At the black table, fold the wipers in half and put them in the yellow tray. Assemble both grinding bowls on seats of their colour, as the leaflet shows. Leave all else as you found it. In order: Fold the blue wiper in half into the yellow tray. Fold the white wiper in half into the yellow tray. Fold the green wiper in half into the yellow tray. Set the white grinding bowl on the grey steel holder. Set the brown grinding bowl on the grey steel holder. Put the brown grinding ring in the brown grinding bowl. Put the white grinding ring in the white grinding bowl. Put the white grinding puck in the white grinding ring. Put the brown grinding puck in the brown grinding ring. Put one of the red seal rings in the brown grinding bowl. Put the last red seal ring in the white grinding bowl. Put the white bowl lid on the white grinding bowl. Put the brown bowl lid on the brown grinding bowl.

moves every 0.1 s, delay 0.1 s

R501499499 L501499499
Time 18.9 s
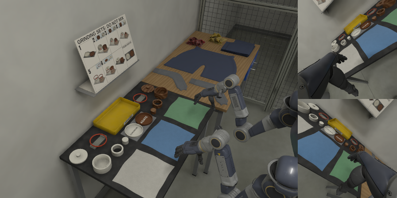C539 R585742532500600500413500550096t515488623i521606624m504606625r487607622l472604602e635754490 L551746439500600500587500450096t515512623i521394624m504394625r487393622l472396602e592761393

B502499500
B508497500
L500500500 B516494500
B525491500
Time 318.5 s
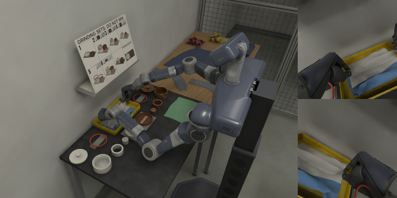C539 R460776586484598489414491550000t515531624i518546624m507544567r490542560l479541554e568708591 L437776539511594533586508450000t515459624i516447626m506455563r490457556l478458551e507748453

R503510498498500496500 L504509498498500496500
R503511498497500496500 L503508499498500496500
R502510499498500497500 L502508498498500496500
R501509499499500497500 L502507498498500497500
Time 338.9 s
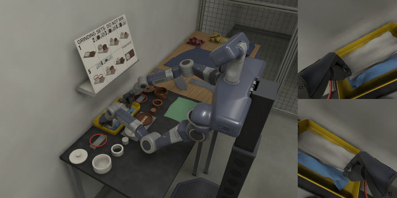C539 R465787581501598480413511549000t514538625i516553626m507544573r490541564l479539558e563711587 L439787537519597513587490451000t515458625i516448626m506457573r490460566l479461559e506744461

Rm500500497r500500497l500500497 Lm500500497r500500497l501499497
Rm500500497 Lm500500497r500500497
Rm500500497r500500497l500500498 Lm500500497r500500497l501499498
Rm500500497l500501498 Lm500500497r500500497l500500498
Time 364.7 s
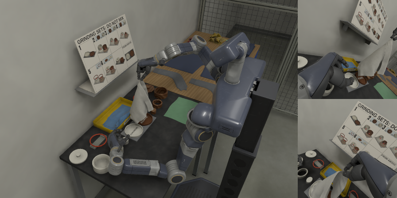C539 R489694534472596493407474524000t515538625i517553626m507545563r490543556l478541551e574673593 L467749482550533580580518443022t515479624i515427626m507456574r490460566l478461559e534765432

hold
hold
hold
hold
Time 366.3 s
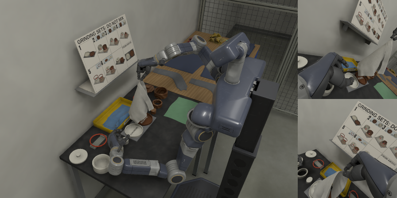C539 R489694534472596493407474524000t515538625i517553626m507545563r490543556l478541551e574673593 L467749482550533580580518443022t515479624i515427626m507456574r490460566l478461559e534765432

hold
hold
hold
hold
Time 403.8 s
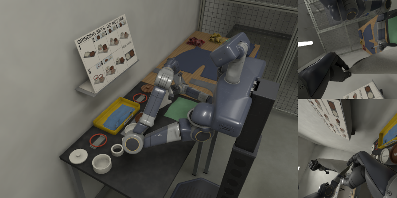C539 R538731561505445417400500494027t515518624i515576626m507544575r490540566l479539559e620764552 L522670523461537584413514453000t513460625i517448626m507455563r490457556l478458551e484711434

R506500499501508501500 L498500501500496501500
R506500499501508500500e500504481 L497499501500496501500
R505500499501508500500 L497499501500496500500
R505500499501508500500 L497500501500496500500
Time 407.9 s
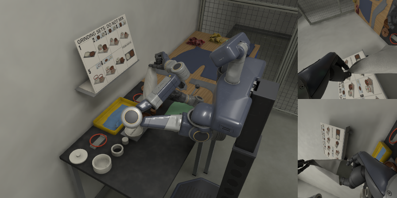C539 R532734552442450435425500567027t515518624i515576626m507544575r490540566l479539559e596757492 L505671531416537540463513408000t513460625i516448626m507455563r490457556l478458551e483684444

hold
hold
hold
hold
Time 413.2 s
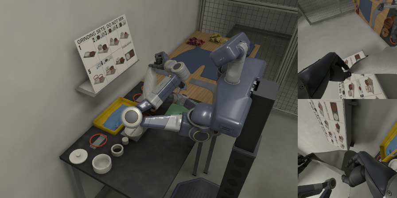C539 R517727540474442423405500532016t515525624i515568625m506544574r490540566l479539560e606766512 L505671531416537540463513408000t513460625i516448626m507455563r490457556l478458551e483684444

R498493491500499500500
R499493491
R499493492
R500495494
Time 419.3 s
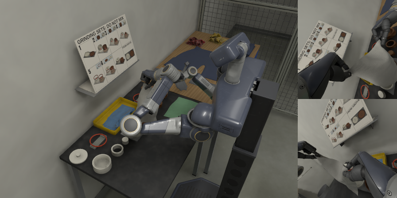C539 R521722551458522412409489541000t514539625i517551626m506545563r490543556l478542551e624761559 L497697518458591509535525410000t514460625i517448626m507455563r490457556l478458551e482690437

R500497502510502499500 L497511495505494496500
R500497502510503499500 L497510496506495496500
R500497501510503499500 L497510495506495496500
R499497501511503500500 L497511495506494495500
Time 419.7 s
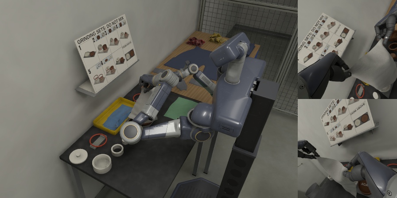C539 R521721553455536418411484542000t514539625i517551626m506545563r490543556l478542551e625758564 L496702516464592513544530415000t514460625i517448626m507455563r490457556l478458551e482697433

R499497501511503500500 L497511496506494495500
R499497501510503500500 L496510496505494496500
R499497501510503500500 L496509496505494497500
R499497501510503500500 L497509496505495497500
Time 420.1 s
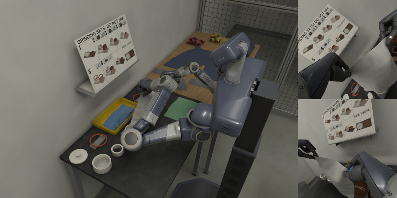C539 R520721554452549427413477543000t514539625i517551626m506545563r490543556l478542551e625756569 L494707515468593518554533422000t514460625i517448626m507455563r490457556l478458551e483704430

R498497500510503500500e501491512 L497509496505495497500
R498498500510503500500 L497508497506495497500
R498499500510503501500 L498507497505495498500
R498499500510504501500 L497507497504495498500
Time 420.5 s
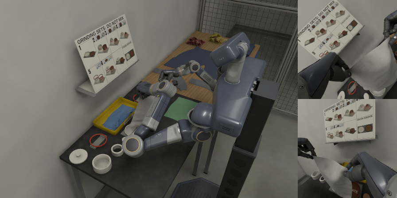C539 R518720555449559438414471543000t514539625i517551626m506545563r490543556l478542551e625752574 L492711514471593524561537430000t514460625i517448626m507455563r490457556l478458551e485711427

R497498500510504501500 L497507497505495499500e504509493
R497498500509504501500 L497506497505495499500
R497499500509504501500 L496506497505496500500
R497499500510504501500 L496506498505496500500
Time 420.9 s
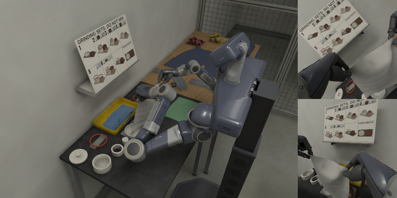C539 R517720556444567450418463543000t514539625i517551626m506545563r490543556l478542551e624751576 L490714513471592528567540437000t514460625i517448626m507455563r490457556l478458551e487715424

R496499500510505501500 L496506498505496501500
R496499500509505502500 L496506498506496501500e509520496
R496499500509505502500 L496506498506497501500e511522495
R496499500510505502500 L496505498506497502500
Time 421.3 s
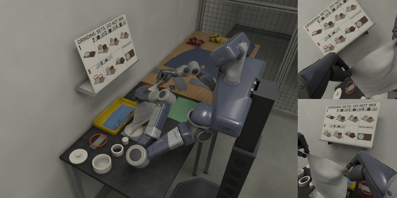C539 R514720557440572465422455543000t514539625i517551626m506545563r490543556l478542551e621750578 L488716513468589534570546445000t514460625i517448626m507455563r490457556l478458551e490722421

R496499500510505502500 L496505499506497503500
R496500499509505502500 L496505499506497503500
R495500499509505502500 L496504499506496503500
R494499500509505502500 L496504499506497503500
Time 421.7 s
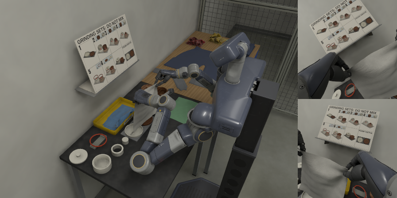C539 R512720557436574480426447542000t514539625i517551626m506545563r490543556l478542551e618751577 L486719513463584540570553453000t514460625i517448626m507455563r490457556l478458551e494729418

R495500500508505502500 L496503500505498504500
R496500499507504502500 L497502500504497504500
R497499499506503502500 L499502500503498502500
R499499500504502502500 L499501500502499502500
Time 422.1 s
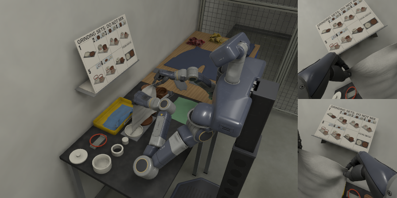C539 R509720558433574493431440540000t514539625i517551626m506545563r490543556l478542551e614753576 L484720513457579544569560460000t514460625i517448626m507455563r490457556l478458551e498734416

R500500500502501501500
L501500499501500500500
hold
hold
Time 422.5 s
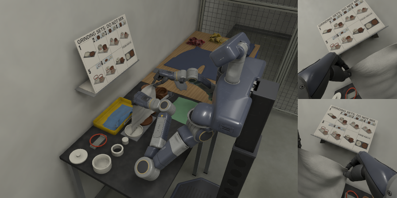C539 R509720558432573496432438539000t514539625i517551626m506545563r490543556l478542551e614754575 L483720513456578545569561461000t514460625i517448626m507455563r490457556l478458551e500736415

hold
hold
hold
hold
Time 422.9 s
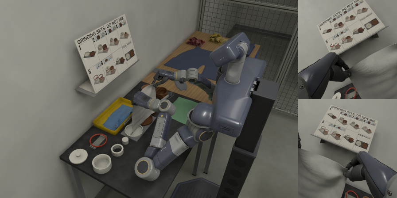C539 R509720558432573496432438539000t514539625i517551626m506545563r490543556l478542551e614754575 L483720513456578545569561461000t514460625i517448626m507455563r490457556l478458551e500736415

hold
R501499499
hold
hold
hold
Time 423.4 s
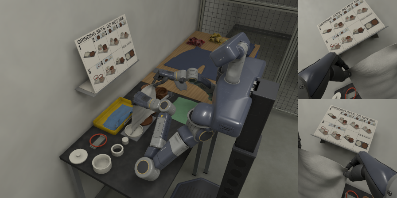C539 R509720558432573496432438539000t514539625i517551626m506545563r490543556l478542551e614753575 L483720513456578545569561461000t514460625i517448626m507455563r490457556l478458551e500736415

hold
hold
R499500501501501500500e499498503 L499499500501500501500
R496500502503502501500e496499502 L496500502501500503500
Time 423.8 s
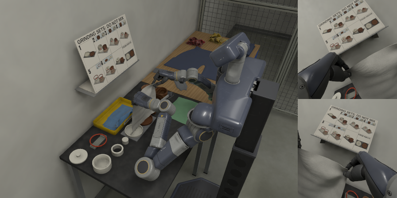C539 R509720558432573496432438539000t514539625i517551626m506545563r490543556l478542551e614753575 L483720513456578545569561461000t514460625i517448626m507455563r490457556l478458551e500736415

R493500503505503502500e493502498 L494500503502500504500
R491500503507504503500e492503496 L492500504503500505500
R489500504508505503500 L490500504503500505500
R489500504508505503500 L490501505503500506500e505503495
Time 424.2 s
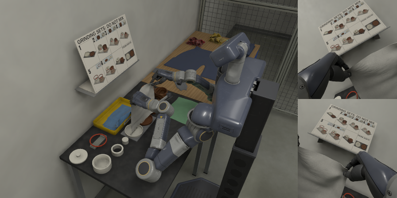C539 R505720560430571504435434538000t514539625i517551626m506545563r490543556l478542551e611754575 L480720515452574548565566463000t514460625i517448626m507455563r490457556l478458551e501737414

R488501505507505504500 L490501506504500506500e506504496
R488501506507505504500 L490501506504500506500e507506497
R488502506507504504500 L490502506503500506500e506506498
R487501506507503505500 L490502506503500506500
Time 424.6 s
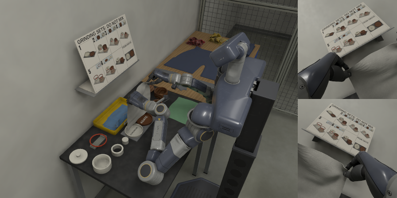C539 R500721563428567518441427535000t514539625i517551626m506545563r490543556l478542551e608756572 L475721518446567551559573466000t514460625i517448626m507455563r490457556l478458551e504739412

R487501506506503505500 L489501506504500506500
R488501506505503505500 L489501506504500507500
R488502507505502505500 L489502506504500507500
R487502508505502506500 L488502506504500506500
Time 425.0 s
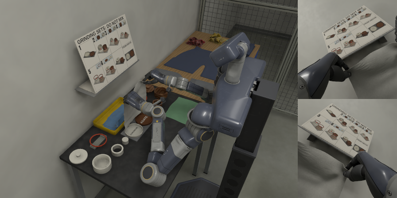C539 R493721566424560527448420530000t514539625i517551626m506545563r490543556l478542551e606758568 L469721521440559554552580470000t514460625i517448626m507455563r490457556l478458551e507743412

R487501508504501507500 L488502506504500506500
R487502508504500507500 L489501507504500506500e505506504
R486502508504500507500e497503494 L489501507504500507500e505507505
R486502509504500508500e495504493 L488502507504500508500e508510507
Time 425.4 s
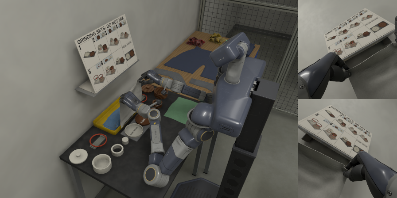C539 R487722570420550532456414525000t514539625i517551626m506545563r490543556l478542551e605760565 L463722524435550557544586475000t513460625i517448626m507455563r490457556l478458551e510746413

R486502509505500508500 L487503507505500508500e510512508
R486503509505500508500 L487503507505500508500
R485503508504500507500 L488503507504500507500
R485503508503500506500 L488503507503500506500
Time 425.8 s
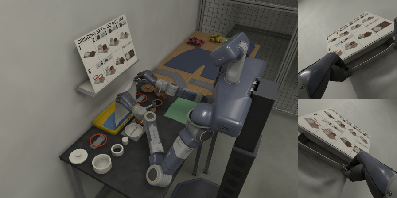C539 R480723575415539535466408519000t514539625i517551626m506545563r490543556l478542551e603762560 L457723528430538560534592481000t513460625i517448626m507455563r490457556l478458551e514751417

R486503508502500505500 L487503507503500504500
R486503509502500503500 L487503507502500503500
R486503509502500502500 L488503508501500502500
R486503509501500502500 L488504508501500502500
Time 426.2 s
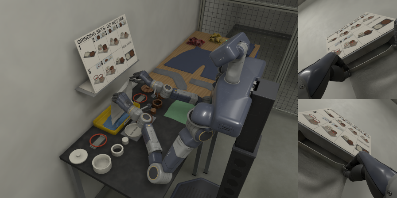C539 R472725578412532536472405516000t514539625i517551626m506545563r490543556l478542551e598762559 L451724531428531561527595484000t513460625i517448626m507455563r490457556l478458551e514752421

R486505508 L487505507
R486505508 L487506507
R487505508500500501500 L487506507
R487506509 L487505507501500501500
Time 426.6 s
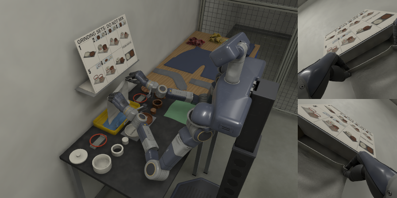C539 R465727582412530536474405515000t514539625i517551626m506545563r490543556l478542551e593759563 L445727535427530562526595485000t513460625i517448626m507455563r490457556l478458551e510751425

R486506508 L487505507
R486505508 L487505508500500500500e487490509
R486504509 L486505508
R486504508 L487504508
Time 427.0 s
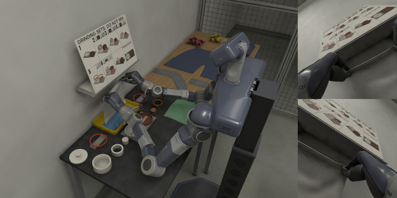C539 R459730586411529536474404515000t514539625i517551626m506545563r490543556l478542551e588755567 L438730538427529562525596486000t513460625i517448626m507455563r490457556l478458551e506747428

R488504507500500499500 L488504506499500499500
R490503506 L490503505
R493501505500501499500 L493502504
R495501503 L495500503
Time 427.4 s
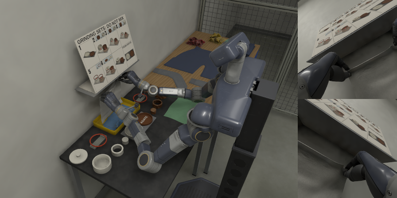C539 R453732590412530536474405515000t514539625i517551626m506545563r490543556l478542551e583751570 L433732542427530562526595484000t513460625i517448626m507455563r490457556l478458551e502744432

R498500501
hold
hold
hold
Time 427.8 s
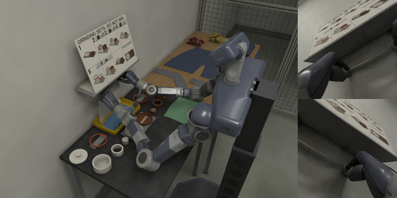C539 R451732591412531537473405515000t514539625i517551626m506545563r490543556l478542551e581750571 L431732543427530562526595485000t513460625i517448626m507455563r490457556l478458551e501743433

hold
hold
hold
hold
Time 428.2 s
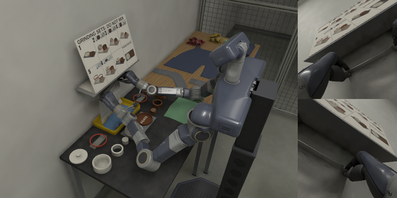C539 R451732591412531537473405515000t514539625i517551626m506545563r490543556l478542551e581750571 L431732543427530562526595485000t513460625i517448626m507455563r490457556l478458551e501744433

hold
hold
hold
hold
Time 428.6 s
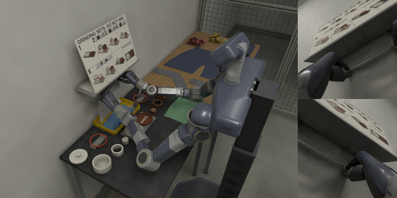C539 R451732591412531537473405515000t514539625i517551626m506545563r490543556l478542551e581750571 L431732543427530562526595485000t513460625i517448626m507455563r490457556l478458551e501744433

hold
hold
hold
hold
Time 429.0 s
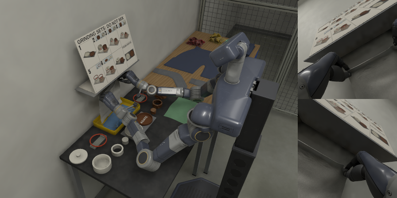C539 R451732591412531537473405515000t514539625i517551626m506545563r490543556l478542551e581750571 L431732543427530562526595485000t513460625i517448626m507455563r490457556l478458551e501744433

R503499499 L502499498
R505498498 L504498497
R507497497500499501500 L506498497
R508496496 L507497496
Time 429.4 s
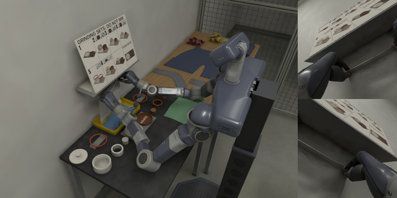C539 R452732590412531537473405515000t514539625i517551626m506545563r490543556l478542551e582751570 L431732542427530562526595485000t514460625i517448626m507455563r490457556l478458551e502744432

R508496495 L508496496501499501500
R509496496 L508496495
R510496496501500501500 L508496495
R509495495 L508496495
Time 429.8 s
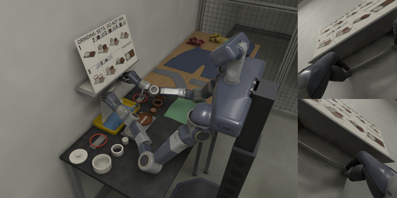C539 R455731589412530536474405515000t514539625i517551626m506545563r490543556l478542551e585753569 L434731541427529561526596486000t514460625i517448626m507455563r490457556l478458551e504746431

R509495495 L508495496
R509495495 L508495495
R509495495 L508495495
R509494495 L508495496
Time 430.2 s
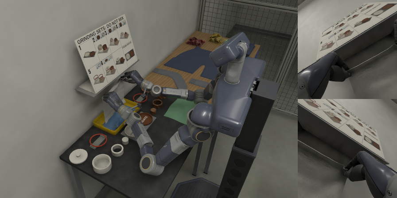C539 R459729587411529536474404514000t514539625i517551626m506545563r490543556l478542551e588755568 L437729539427529561526596486000t514460625i517448626m507455563r490457556l478458551e506747429

R508494496499500500500 L507494496500500499500
R508494496499500499500 L508493496
R508494495 L508493496499501499500
R509494495499500499500 L508494496
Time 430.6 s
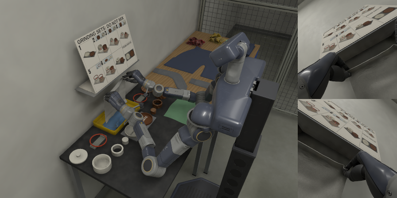C539 R462727585412530536474405515000t514539625i517551626m506545563r490543556l478542551e590757565 L440727537427530561527595486000t514460625i517448626m507455563r490457556l478458551e508749427

R509494495 L507495496499500499500
R509494495500500499500 L508496496
R509496495500500498500 L508496495500500499500
R509497494499500498500 L509496495499500498500
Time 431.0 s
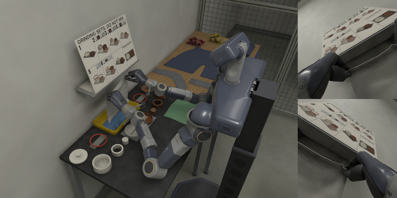C539 R465725583412532536472405516000t514539625i517551626m506545563r490543556l478542551e592759563 L443725536428532561528595484000t513460625i517448626m507455563r490457556l478458551e509750426

R510497494 L510497495
R510497495499500499500 L510498495499500499500e501499495
R510498495499500498500 L509498495499500498500
R510498495499500498500 L509497495499500498500
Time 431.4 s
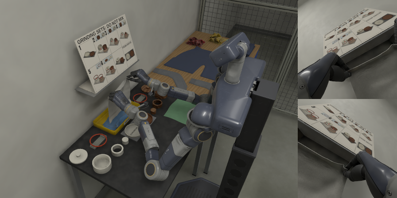C539 R469724581413534535470406517000t514539625i517551626m506545563r490543556l478542551e595760561 L447724534428535561530594483000t513460625i517448626m507455563r490457556l478458551e511750423

R509499495499500498500 L508499495499500498500
R508500495499500498500 L507500496499500498500
R507503496499500498500 L506503497499500498500
R506506497499500498500 L505507497499500498500
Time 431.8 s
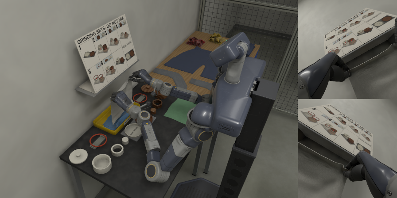C539 R473724579414538535467408519000t514539625i517551626m506545563r490543556l478542551e598761561 L450724532430538560533592481000t514460625i517448626m507455563r490457556l478458551e511750421

R504508497499500498500 L503508498499500498500
R502509498498500498500 L502508499499500498500
R501508500498500498500 L501508499498500498500
R501507500499500498500 L501507499499500498500
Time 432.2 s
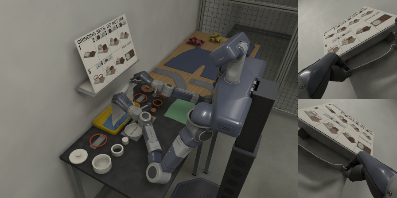C539 R474728578415541534464409521000t514539625i517551626m506545563r490543556l478542551e600761560 L452728531431541560536591480000t514460625i517448626m507455563r490457556l478458551e513751421

R501505500 L501505500
R501503500500500499500 L501503500499500499500
R501501500 L501501499
L501500499
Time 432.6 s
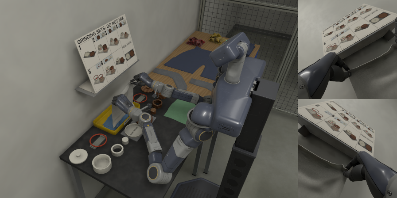C539 R474731578416543533462410522000t514539625i517551626m506545563r490543556l478542551e600762559 L452731531432543559539590478000t514460625i517448626m507455563r490457556l478458551e514752420

hold
hold
hold
hold
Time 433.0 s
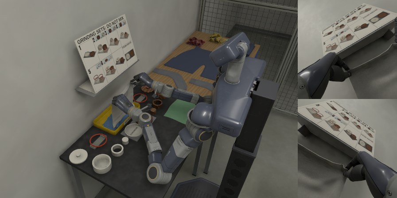C539 R474731578416544533462410522000t514539625i517551626m506545563r490543556l478542551e600762560 L452731531432544559539590478000t513460625i517448626m507455563r490457556l478458551e514752420

hold
hold
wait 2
R500501500 L500501500
R499504500 L498503501
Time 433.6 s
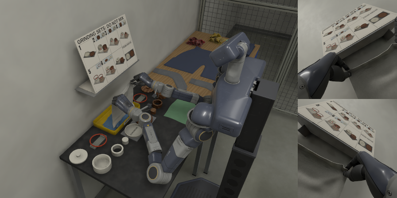C539 R474731578416544533462410522000t514539625i517551626m506545563r490543556l478542551e600762560 L452731531432544559539590478000t513460625i517448626m507455563r490457556l478458551e514752420

R498506501499500499500 L497505502500500499500
R496507502499501499500 L496506503e495498503
R495507503499501499500 L495508504499500499500
R495508503499500498500 L494509504
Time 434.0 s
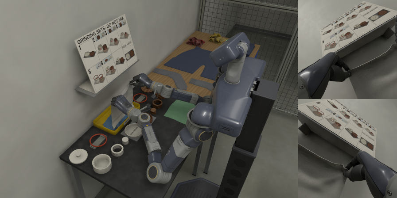C539 R473733579417545533461411523000t514539625i517551626m506545563r490543556l478542551e599762559 L450733532432544559539589478000t514460625i517448626m507455563r490457556l478458551e513752421

R496508503499500498500 L494508503499500499500
R496509502 L494508503499500498500
R495508503499500499500 L494508504
R494508503499500498500 L494508504499500498500
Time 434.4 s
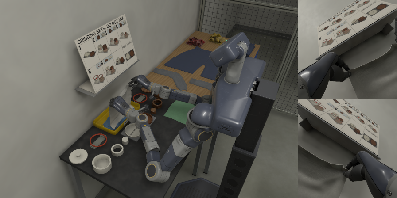C539 R470737580418547533459412524000t514539625i517551626m506545563r490543556l478542551e598762560 L447737534433547558541588476000t513460625i517448626m507455563r490457556l478458551e512751423

R495508504499500498500e495495509 L494508504499500498500
R495508504499500498500e495495508 L494507504499500498500
R495508504499500497500 L493508503499500498500
R494507503498500497500 L493508503499500498500
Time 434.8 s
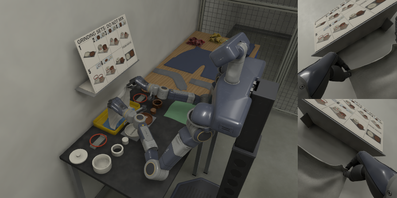C539 R467742582420550532456414525000t514539625i517551626m506545563r490543556l478542551e596760562 L444741536435550557544586475000t513460625i517448626m507455563r490457556l478458551e510751425

R494507503 L494507504499500498500
R494508503499500498500 L494507504498500498500
R494508504499500497500 L493507504498500497500
R495507504499500498500 L493507504499500497500
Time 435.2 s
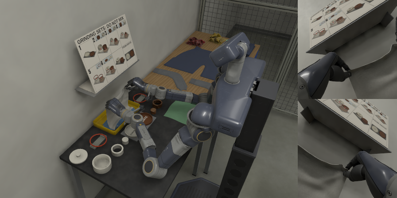C539 R464746583422554531453416527000t514539625i517551626m506545563r490543556l478542551e593759564 L440745538437553556547584473000t513460625i517448626m507455563r490457556l478458551e508749427

R495508503498500498500 L493508504499500498500
R494507503498500497500 L494508504498500498500e492494505
R494507504499500497500 L493507503498500497500e491492505
R494507504499500497500 L493507504499500497500e493494506
